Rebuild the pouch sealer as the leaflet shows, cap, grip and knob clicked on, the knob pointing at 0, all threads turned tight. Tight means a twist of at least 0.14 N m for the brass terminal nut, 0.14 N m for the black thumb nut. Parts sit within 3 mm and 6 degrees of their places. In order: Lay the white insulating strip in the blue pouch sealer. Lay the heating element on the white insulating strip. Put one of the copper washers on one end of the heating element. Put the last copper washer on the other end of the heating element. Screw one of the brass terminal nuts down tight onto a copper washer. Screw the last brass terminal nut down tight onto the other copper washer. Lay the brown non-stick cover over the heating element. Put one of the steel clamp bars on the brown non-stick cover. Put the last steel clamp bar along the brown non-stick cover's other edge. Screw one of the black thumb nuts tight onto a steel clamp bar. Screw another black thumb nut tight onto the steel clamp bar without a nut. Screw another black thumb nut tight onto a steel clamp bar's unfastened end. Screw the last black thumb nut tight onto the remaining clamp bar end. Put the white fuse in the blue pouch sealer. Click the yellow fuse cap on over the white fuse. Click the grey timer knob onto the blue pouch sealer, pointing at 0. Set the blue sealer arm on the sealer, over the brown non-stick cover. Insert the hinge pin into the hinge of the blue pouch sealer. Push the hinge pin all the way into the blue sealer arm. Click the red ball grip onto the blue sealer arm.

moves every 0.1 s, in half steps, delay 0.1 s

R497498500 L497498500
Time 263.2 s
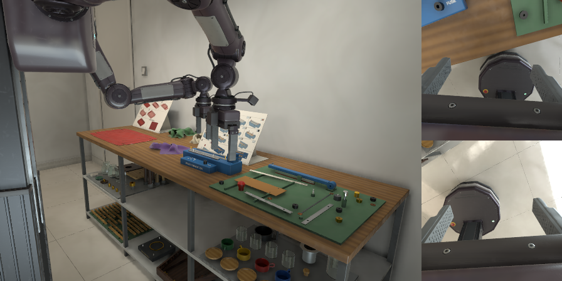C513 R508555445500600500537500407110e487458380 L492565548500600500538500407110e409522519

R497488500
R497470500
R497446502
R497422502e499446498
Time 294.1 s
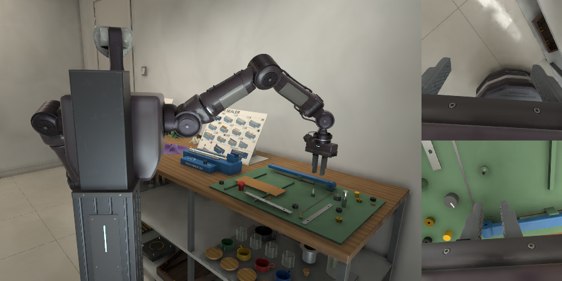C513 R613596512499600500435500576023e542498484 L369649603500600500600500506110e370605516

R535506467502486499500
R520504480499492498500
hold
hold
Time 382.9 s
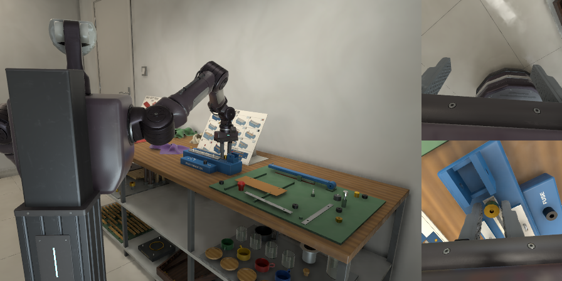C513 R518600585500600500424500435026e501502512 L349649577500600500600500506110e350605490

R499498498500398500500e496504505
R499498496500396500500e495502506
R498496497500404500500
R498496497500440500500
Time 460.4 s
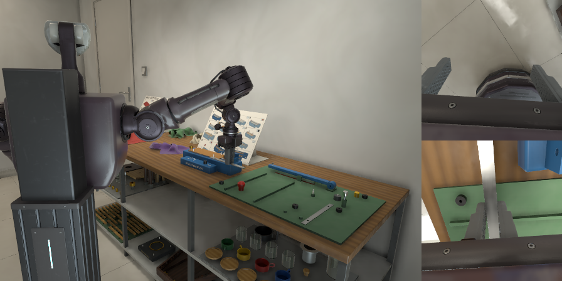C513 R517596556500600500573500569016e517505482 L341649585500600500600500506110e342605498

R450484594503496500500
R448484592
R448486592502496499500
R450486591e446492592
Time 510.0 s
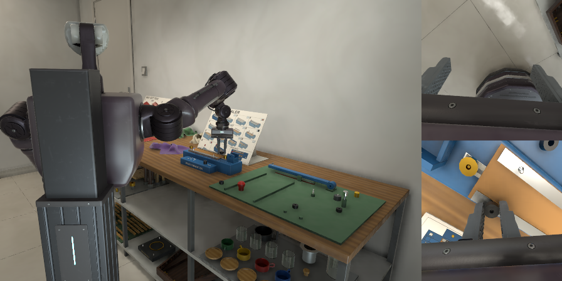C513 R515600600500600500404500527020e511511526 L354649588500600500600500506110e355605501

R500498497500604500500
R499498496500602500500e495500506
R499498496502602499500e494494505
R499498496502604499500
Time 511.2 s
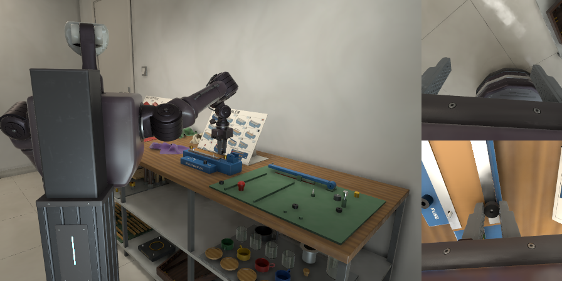C513 R515600599500600500592500540020e511511525 L354649588500600500600500506110e355605501

R498496497500602500500
R498496497500604500500e495502506
R498496497500604500500
R498496497500604500500e493504508
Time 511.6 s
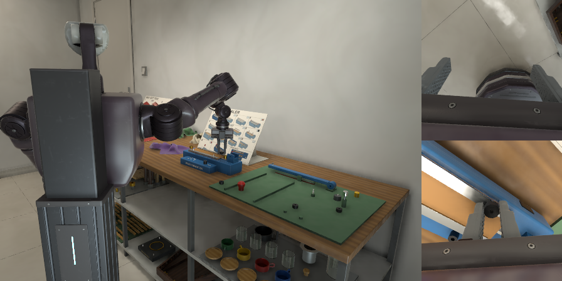C513 R515600599500600500596500473020e511511526 L354649588500600500600500506110e355604501

R498496497500580500500
R498496497500538500500
hold
hold
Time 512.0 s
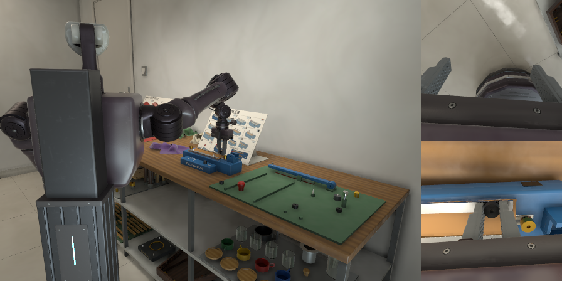C513 R514600599500600500574500433020e511511525 L354649588500600500600500506110e355605501

R498496497500500500510
R498496497500500500506
hold
hold
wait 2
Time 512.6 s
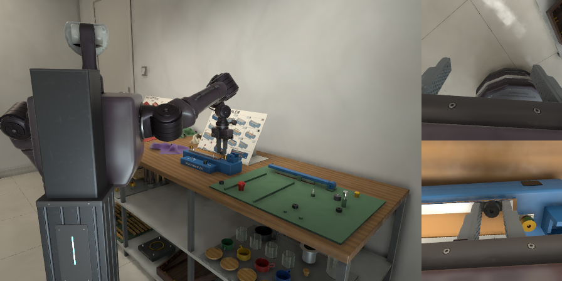C513 R514599599500600500574500433026e511511526 L354649588500600500600500506110e355605501

R500498497500492500500
R500498497500456500500
R499498498500418500500
R498498497500400500500
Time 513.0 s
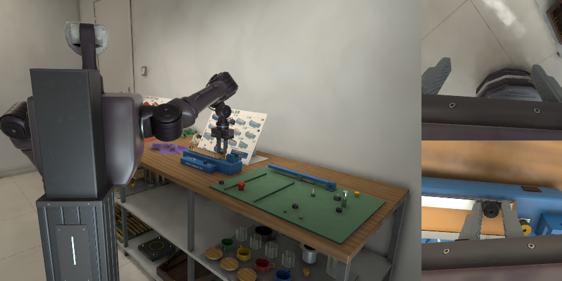C513 R515600599500600500592500460026e510509526 L354649588500600500600500506110e355605501

R498498497502398499500
R499496498502396499500
R499498496500396500500
R500498497500398500500
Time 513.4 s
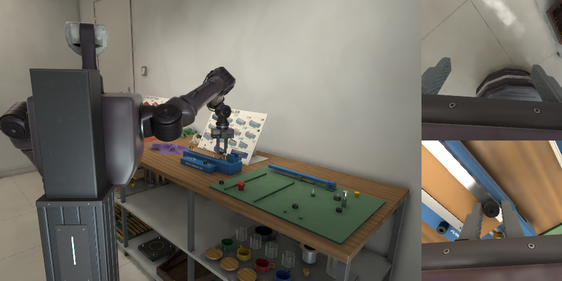C513 R515600599500600500593500537026e507505525 L353649588500600500600500506110e355605501

R499498498500398500500
R499496498500398500500e483490507
R498496497502396499500e490496507
R499498498502396499500e492498506
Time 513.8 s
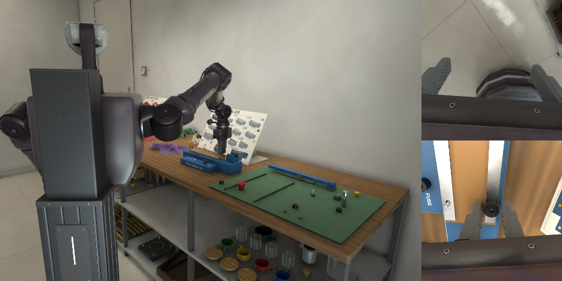C513 R515599599500600500540500592026e505502526 L353649588500600500600500506110e355605501

R499498498500398500500e493502508
R499498498500398500500e496506508
R497498500500398500500e498508507
R498498497502396499500e498506507
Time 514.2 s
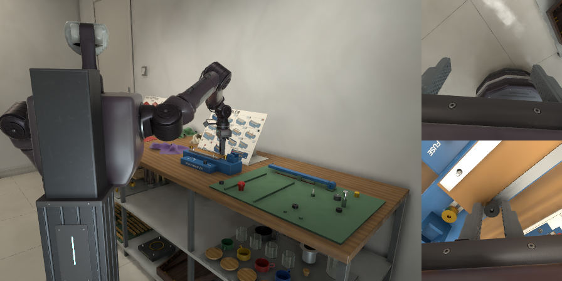C513 R515600599500600500464500593026e504502526 L354649588500600500600500506110e355605501

R498498497502396499500e496504505
R499496498500398500500e493504508
R499496498500398500500e491502509
R498498497500396500500e495502506
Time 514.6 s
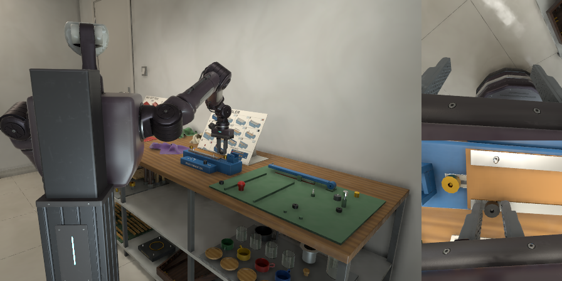C513 R515600600500600500409500541026e504502526 L354649588500600500600500506110e355605501

R496498498500396500500e498506507
R496498498500398500500e498506507
R498498497500398500500e498506507
R498498497500396500500e496504505
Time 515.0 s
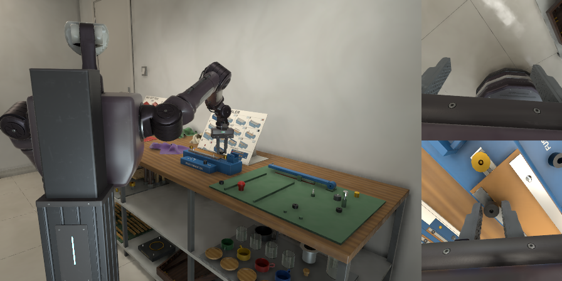C513 R514600599500600500411500455026e504502526 L354649588500600500600500506110e355604501

R499498498500396500500e494502505
R499496498500396500500e495504506
R498496497500396500500e498506504
R498498497500398500500
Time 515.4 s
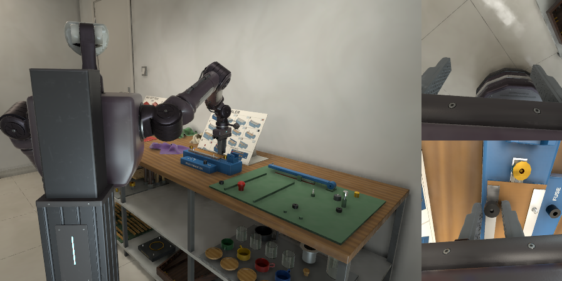C513 R514600599500600500469500405026e504502526 L353649588500600500600500506110e355605501

R499498496500404500500
R498496497500440500500
hold
R499498498500498500500
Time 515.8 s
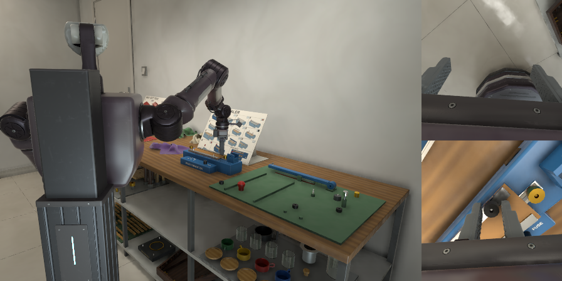C513 R514599599500600500505500400026e502499526 L353649588500600500600500506110e355605501

hold
R498498497500500500474
hold
hold
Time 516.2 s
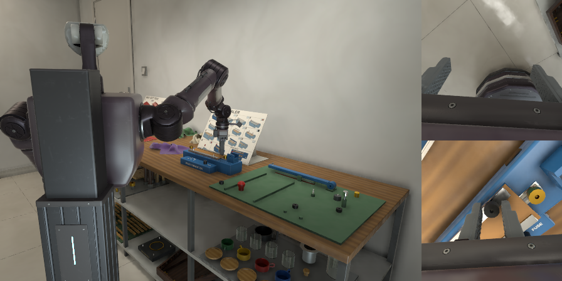C513 R514600599500600500505500400021e502499526 L354649588500600500600500506110e355605501

hold
hold
hold
R499498498500508500500
R499498498502544499500e511516505
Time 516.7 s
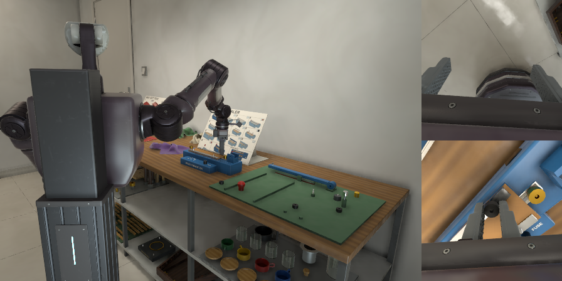C513 R514600599500600500503500400020e502499526 L353649588500600500600500506110e355605501

R499498498502582499500
R499498498500600500500
R499498498500604500500
R499498498500602500500
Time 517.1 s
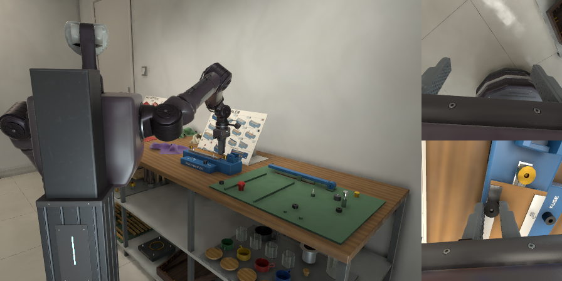C513 R514600600500600500431500428020e506503526 L354649588500600500600500506110e355605501

R499498498502602499500e515528504
R500498497502604499500
R500498497502604499500
R500498497502602499500
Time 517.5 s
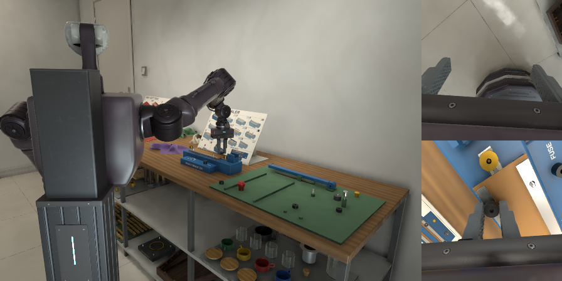C513 R515600600500600500401500488020e509508526 L353649588500600500600500506110e355605501

R499498496500602500500
R499498496500604500500
R499498496500604500500e496504505
R498498497502602499500e492496506
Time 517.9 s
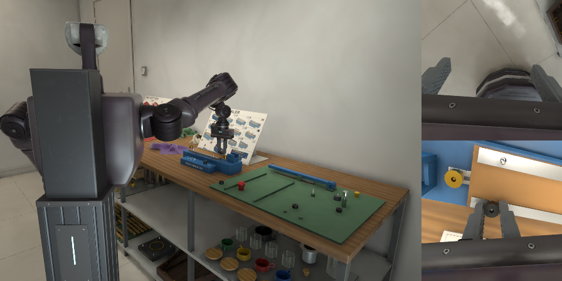C513 R515600600500600500421500562020e511511526 L354649588500600500600500506110e355605501

R498498497500602500500
R498498497500604500500e493502508
R499498496500604500500
R499498496500602500500e495502506
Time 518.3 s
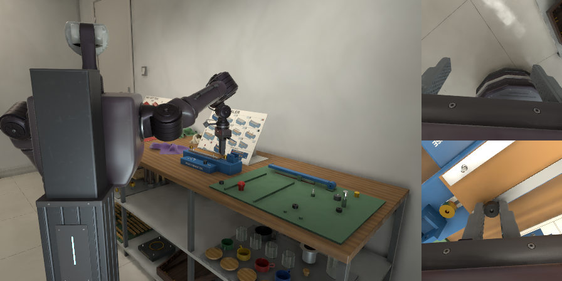C513 R515600599500600500488500599020e511511526 L354649588500600500600500506110e355605501

R499496496500602500500e492498506
R498496497500604500500
R498496497500604500500e495504506
R498496497500604500500e493500508
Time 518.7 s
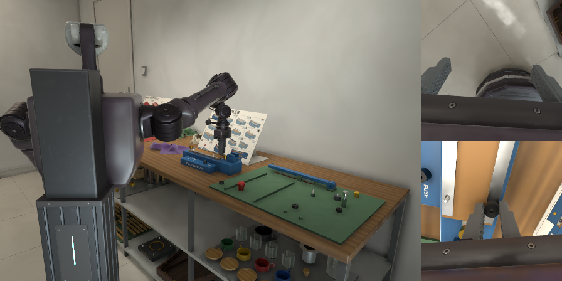C513 R515600599500600500562500579020e511511525 L354649588500600500600500506110e355605501

R498496497500604500500e493500508
R498496497500602500500e493500508
R498496497500602500500e493500508
R498496497500604500500
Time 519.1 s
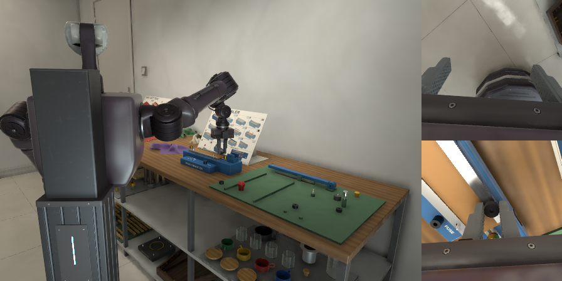C513 R515600599500600500599500512020e511510525 L354649588500600500600500506110e355604501

R498496497500604500500e493504508
R498496497500604500500
R498496497500596500500
R498496497500560500500
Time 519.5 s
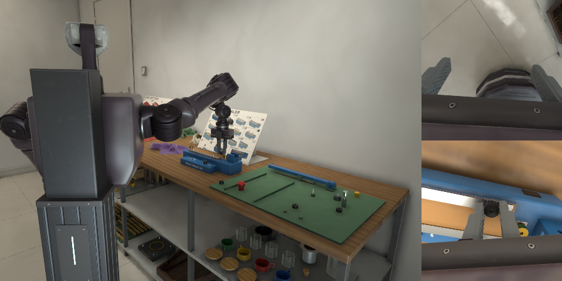C513 R514600599500600500580500440020e512512525 L354649588500600500600500506110e355605501

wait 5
R499496496
hold
hold
R499496496500500500510
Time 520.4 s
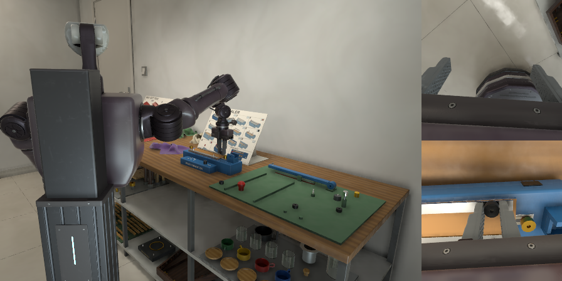C513 R514600599500600500574500433020e512512525 L353649588500600500600500506110e355605501

R499496496500500500506
hold
hold
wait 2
R499498498499478498500
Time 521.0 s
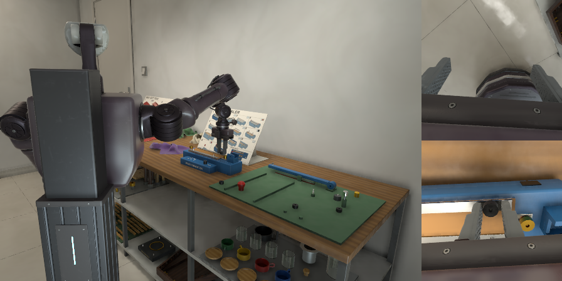C513 R515599599500600500576500435026e512512525 L354649588500600500600500506110e355605501

R499498498499436498500
R497496500500406500500
R498496497500398500500
R498498497500396500500
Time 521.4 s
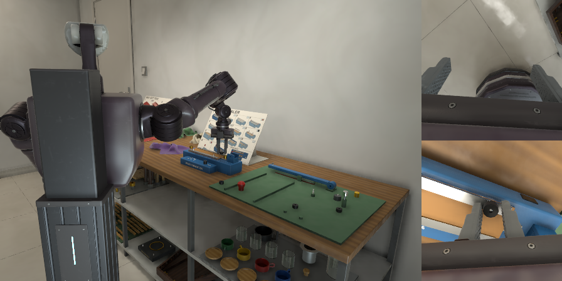C513 R515599599500600500600500498026e510509526 L354649588500600500600500506110e355605501

R499498496500396500500
R500498497500398500500
R499496498500398500500
R499498498500396500500
